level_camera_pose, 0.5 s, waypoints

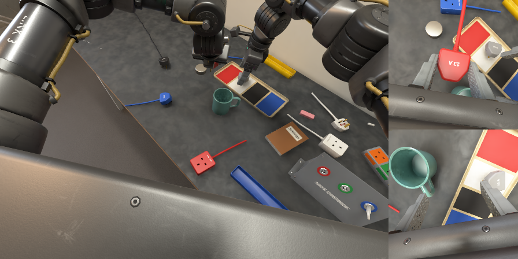R 183 484 510, -17 99 4, 23 0 97, 84. L 66 439 530, 14 79 59, 97 0 -23, 48. Base. Camera 628, 0 88 48, 100 0 0
R546621377483599504523500597084 L517610383514579559597500477048 B500500500

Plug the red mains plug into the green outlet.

L517610383514579559597500477035 B512499431
